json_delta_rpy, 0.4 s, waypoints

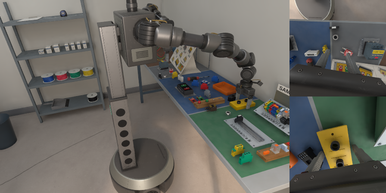R 639 -327 19, 0 0 -100, 0 -100 0, 88. L 381 333 156, 0 0 -100, 20 98 0, 50. Base. Camera -192 -1201 698, 19 86 -48, 96 -26 -8

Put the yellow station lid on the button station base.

{"right": {"position": {"x": -0.5, "y": 0.7, "z": 0.7}, "rotation": {"roll": -0.1, "pitch": 0.0, "yaw": 0.0}}, "left": {"position": {"x": -0.7, "y": 0.7, "z": -0.2}, "rotation": {"roll": 0.0, "pitch": 0.0, "yaw": 0.1}}}
